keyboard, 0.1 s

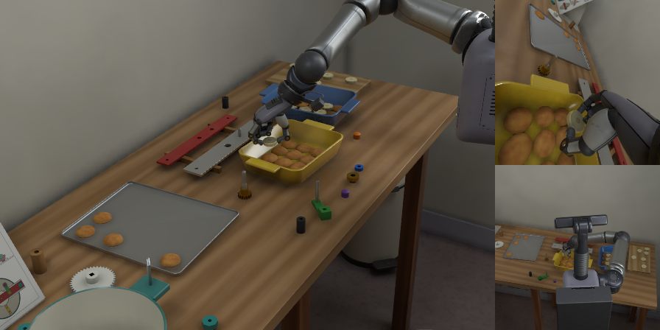R 28 763 1437, 0 100 0, -99 0 -15, 18, tips 13 17 90, 14 59 92, 6 36 60, -8 34 53. Base. Camera 822, -1 49 87, 100 3 0

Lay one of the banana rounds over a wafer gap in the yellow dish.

> x1
